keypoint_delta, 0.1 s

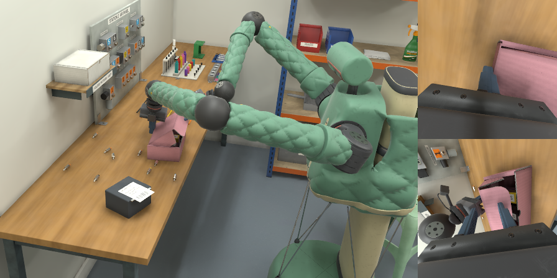R -59 836 1822, -81 58 10, 57 82 -7, 46. L -195 932 1826, -9 98 15, 99 11 -10, 0. Base. Camera 990, 3 46 89, 100 -6 0

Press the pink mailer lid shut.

R493508501500499500500499500 L501500501505501498496501499 B500500500
